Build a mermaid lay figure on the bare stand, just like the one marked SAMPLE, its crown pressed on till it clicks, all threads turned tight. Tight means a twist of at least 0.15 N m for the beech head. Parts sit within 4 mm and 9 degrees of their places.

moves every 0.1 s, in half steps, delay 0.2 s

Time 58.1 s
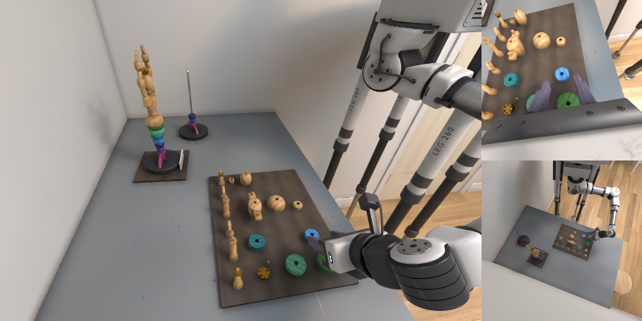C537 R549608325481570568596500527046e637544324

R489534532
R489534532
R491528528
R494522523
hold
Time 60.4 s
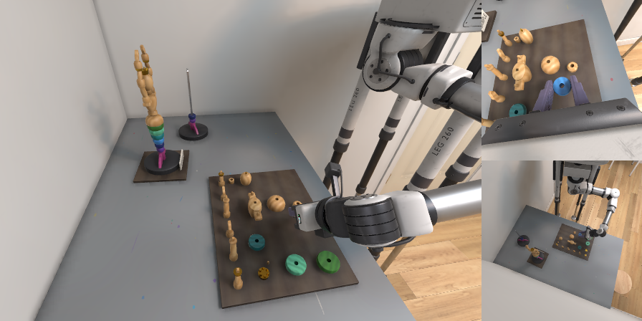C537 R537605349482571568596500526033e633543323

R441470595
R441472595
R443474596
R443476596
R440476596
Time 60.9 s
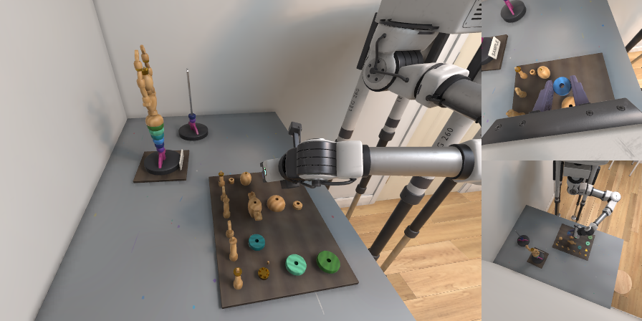C537 R521598374482571568597499526033e618539318

R439474595
R439472592
R437464588e400466502
R436456584
R435450579
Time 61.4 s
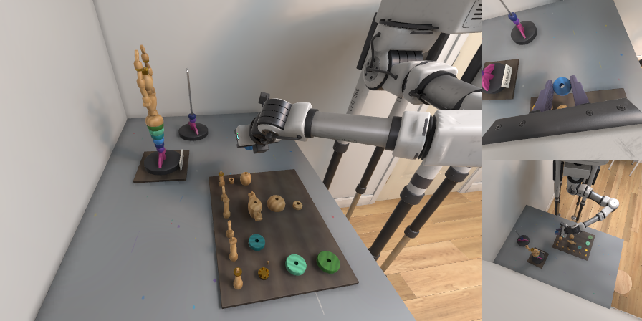C537 R505590399482571568597500526033e593533316

R435444576
R433442572
R433440572
R433438569
R435436571
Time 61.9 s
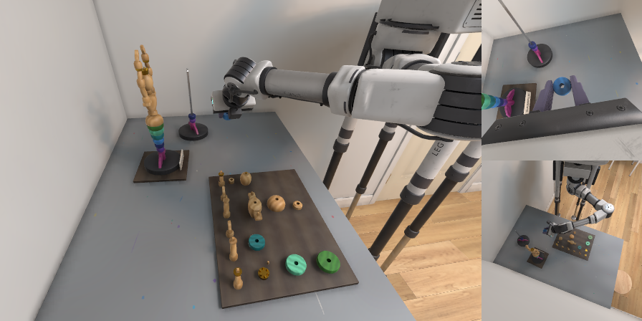C537 R488576419482571568596500526033e567523323

R436436569
R436436569
R435436568e431462558
R435436568
R442442561
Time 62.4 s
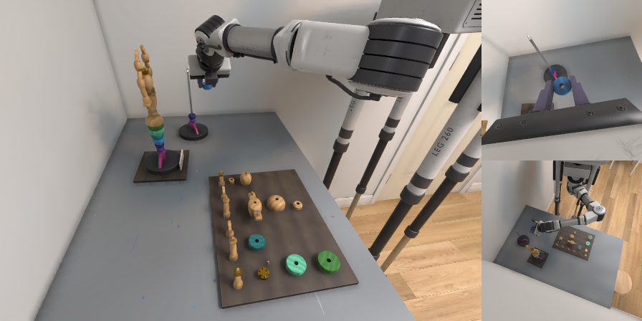C537 R472561436482571568597500526033e550516333

R454454550
R467468535
R481480521
R491490508
hold
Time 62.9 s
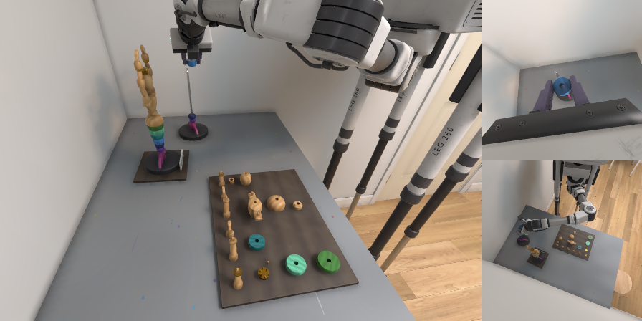C537 R460548449481571568596500526033e536510347

hold
hold
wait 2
R487502521
R476502542
R474508548
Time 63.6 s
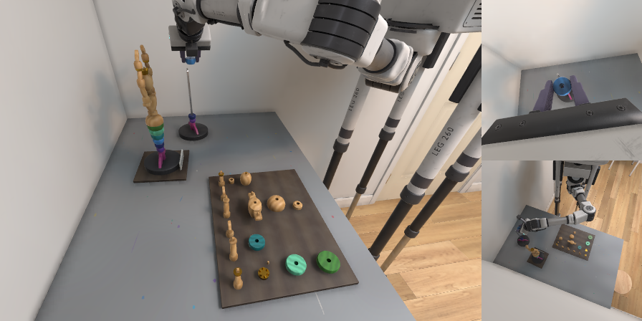C537 R458547451481571568596501526033e534509349

R478514535
R488522520
R497528506
R500532500
R500536500
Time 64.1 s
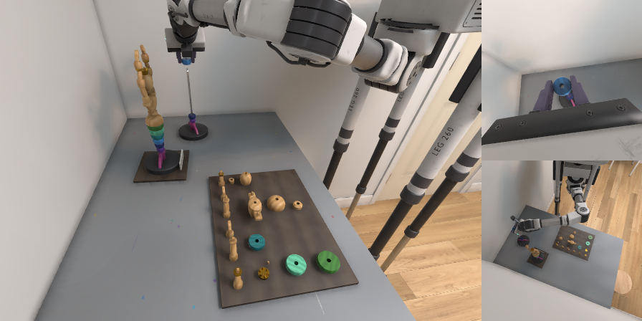C537 R454551458481571568596500526033e529511356

R501546501
R501562501
R500584500
R500602500
R500610500e490548498
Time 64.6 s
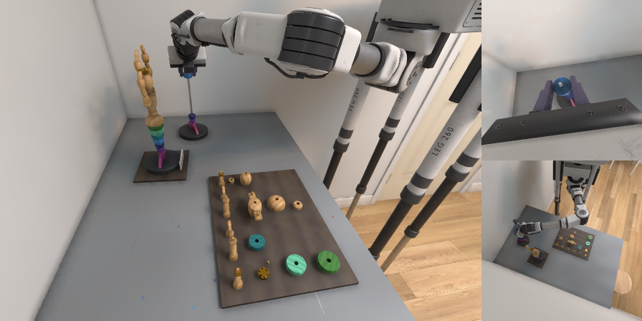C537 R454567458481571568596501526033e527518355

R500608500e492548500
R501596499e491546503
R501580501e493540504
R501558501
R501538501
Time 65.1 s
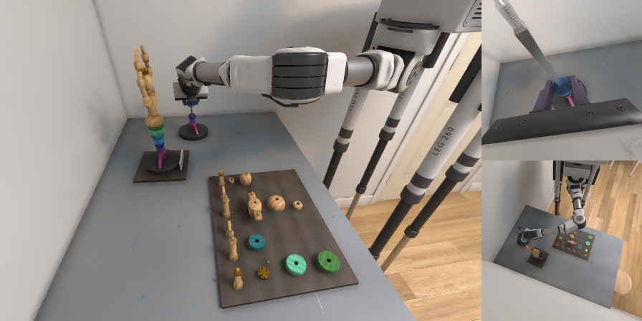C537 R453593458481571568596501526033e525531355

R501518501
hold
hold
R500500500500500497518
hold
R500500500500500500500
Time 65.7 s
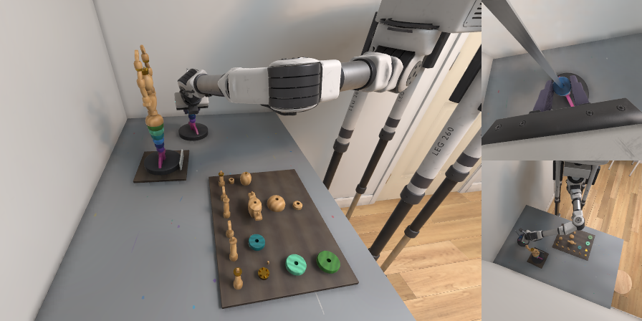C537 R453597458481571568596501527033e524534356

hold
R500500500
hold
R500498497
R505484485
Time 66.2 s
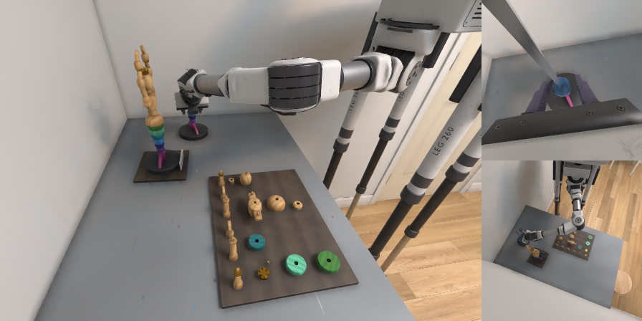C537 R454598458481571568596500527051e524534356

R508466468
R512444447500494500500
R516430432500490500500
R517422425500484500500
R519420424500480500500
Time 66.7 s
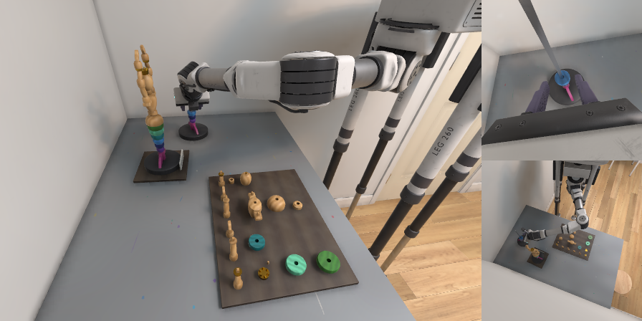C537 R456587448478571567595500530051e531527347

R520420423500476500500
R523420423501474499500
R528422423501472499500
R534426423500470500500e591444462
R546436420500468500500e598470458
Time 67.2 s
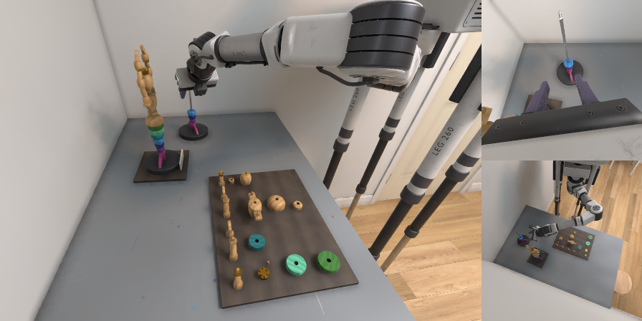C537 R462566428464571561586500551051e551508336

R554450418500468500500e604494453
R561466414500470500500e609514451
R564480411500472500500e611528454
R563496407501474499500e613536461
R561506405500476500500e615528473
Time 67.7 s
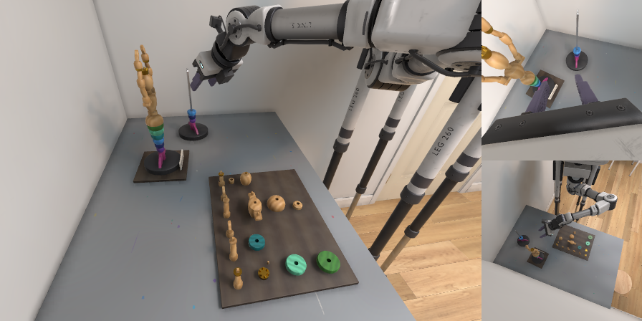C537 R477554406448571548568501573051e579506324

R557514404500478500500e615520484
R556520402500478500500
R553530402500478500500
R552536403500480500500
R549544406500480497500
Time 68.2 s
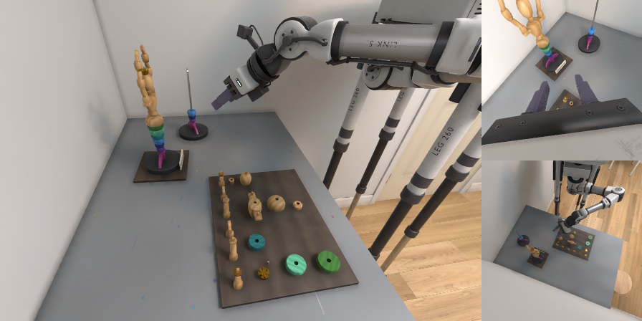C537 R491558383439570537553500585051e603511320

R547548408500478497500
R544556410500478500500
R544562413500478500500
R540568417499480499500
R537574420499480499500
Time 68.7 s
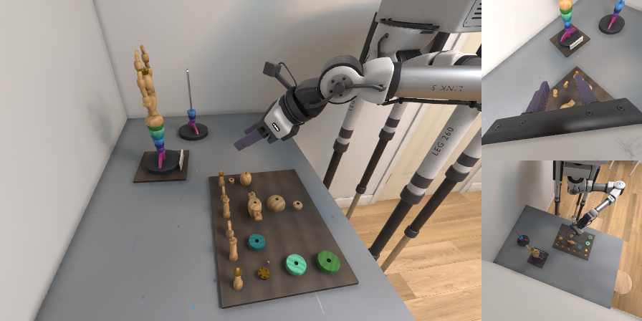C537 R504570359433570525535500593051e628519322

R536578424500478500500
R535582427500478500500
R534586431499480499500
R530588436499480499500
R524580447500482500500
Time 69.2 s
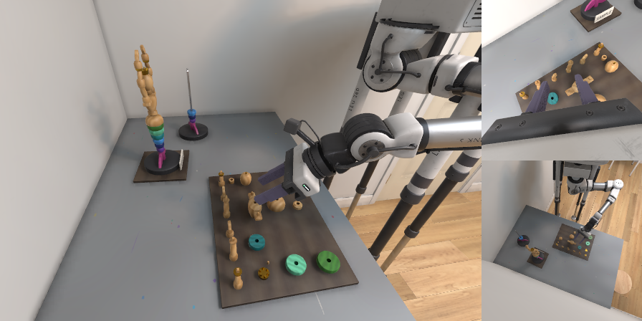C537 R515593337430571511516500599051e643530327

R519568459500486500500
R513546473499492499500
R509524486500496500500
R503508494500498500500
R501502499
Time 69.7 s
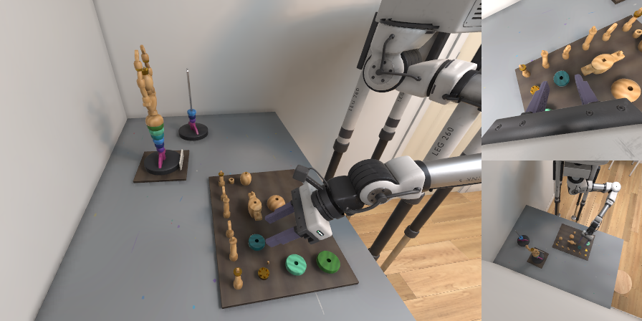C537 R520608327429570504505500600051e646539329

hold
hold
hold
R489514500
R480528500
R472534499
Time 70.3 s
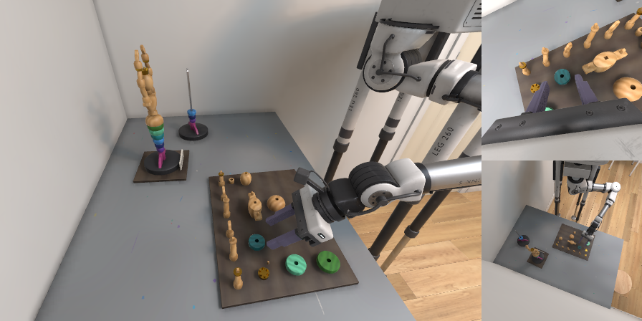C537 R519609327429571503505500600051e645540328

R472534499
R474528502
R479522501
hold
R497504500
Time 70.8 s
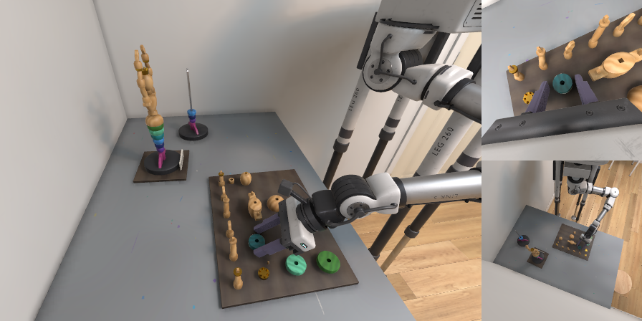C537 R512617327429570504505500600051e639548325

hold
hold
R500500500500498500480
hold
R500498500500500500500
hold
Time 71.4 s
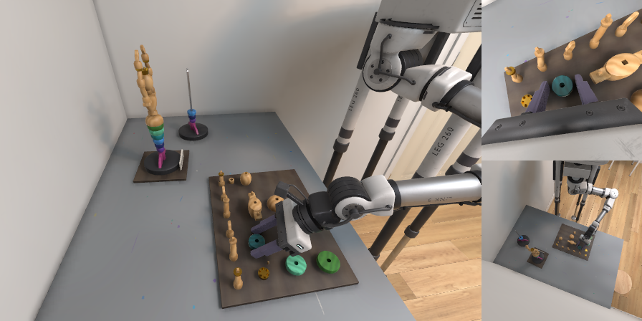C537 R512618327429571503504500600050e639549326

hold
hold
R500490500
R500468500e499466496
R500440500e499448496
R498414504500502500500e503434497
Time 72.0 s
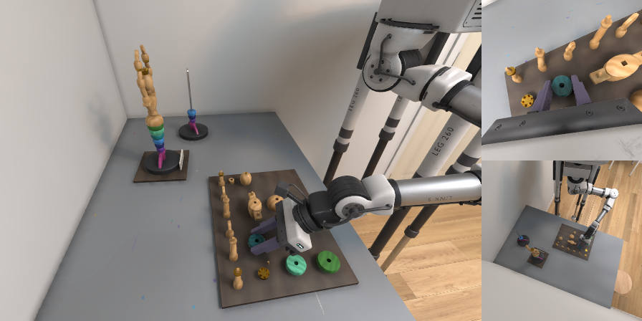C537 R512616327429570503504500600038e639546325

R493398510500504500500e500430500
R487394518500506500500
R478400532500506500500
R468410550501508501500
R456428567500512500500
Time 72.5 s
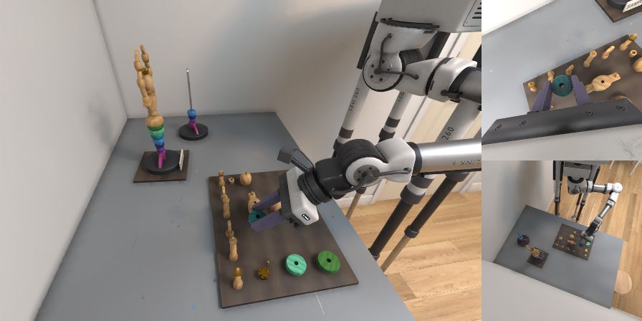C537 R510594329430571504507500600038e639532325

R447452581500516500500
R443474591500518500500
R443490596501520501500
R446498599501522501500
R451496602500524500500
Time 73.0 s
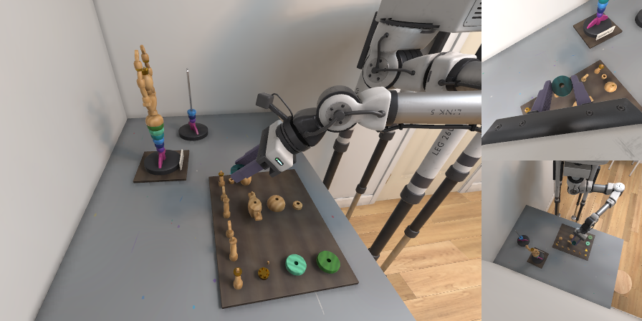C537 R497578350431571514520500598038e621522320

R457488602500524500500e411490491
R460476602500524500500e415482495
R464466601501522501500e418480501
R467458601501520501500
R468456600500516500500
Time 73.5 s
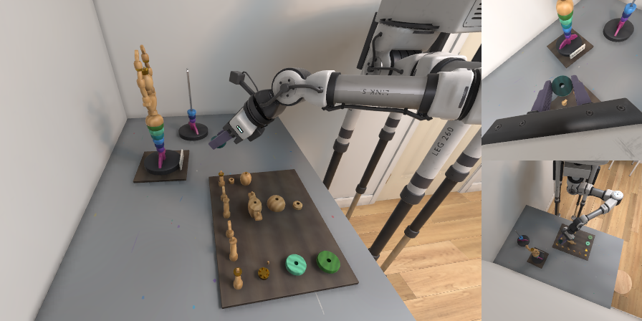C537 R485574376435571528540500592038e598520317

R468456597500514500500
R465456597500512500500
R465458597500512500500
R464460598500510500500
R463460597501508501500
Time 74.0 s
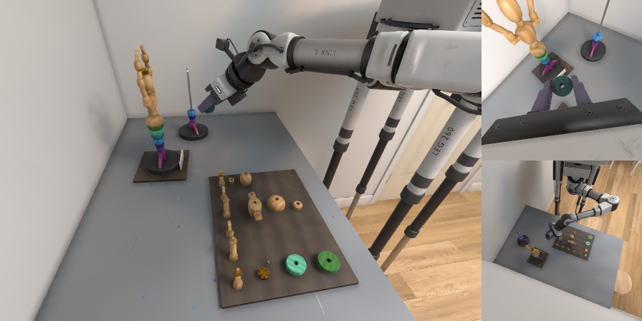C537 R476563402440571537552500585038e575512323

R463464597501508501500
R461466598500508500500e407504545
R461468598500508500500e407510550
R460472600500506500500e414500558
R463474591501506501500e428488561
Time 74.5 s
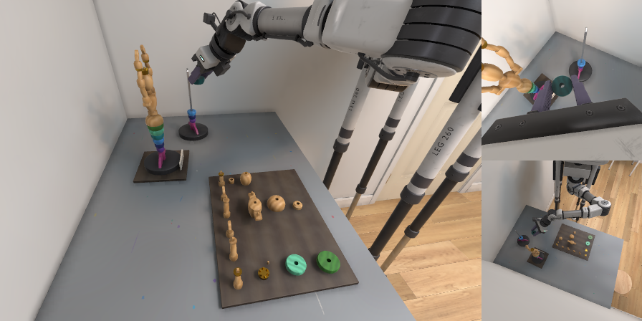C537 R467554426443571541558500581038e556509332

R469480577
R478486552500502500500
R487492529500502500500
R494496511
hold
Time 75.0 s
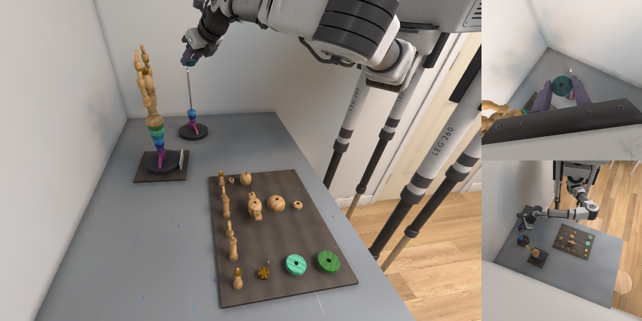C537 R457548448445571544562500578038e538507347

R500500500
hold
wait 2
R491500520
R482500539
R481506546
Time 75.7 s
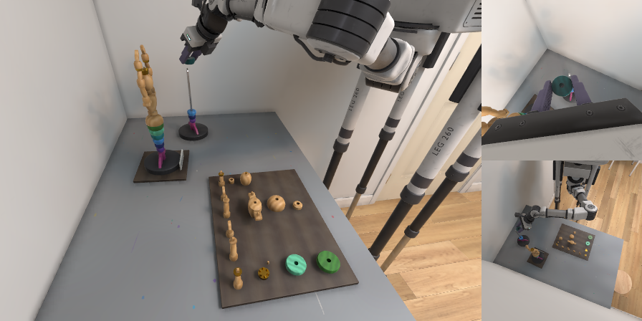C537 R457548449445571544562500578038e536507348

R485512536
R491520520
R497528506
R500532500
R500534500
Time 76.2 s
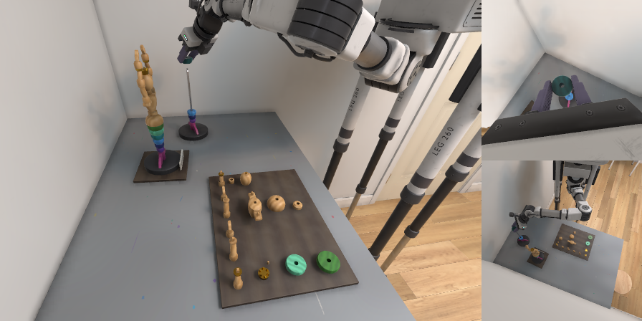C537 R453550458445571544562500578038e531508355

R500540500
R500552500
R500574500
R500592500
R501602501
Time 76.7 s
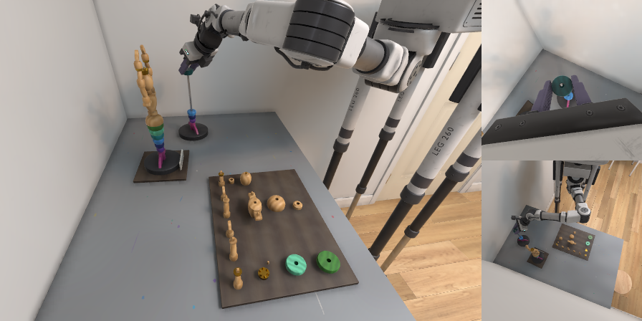C537 R453562458445571544562500578038e529515354

R501602501e486554503
R501590501
R501572501
R503552500
R501534501
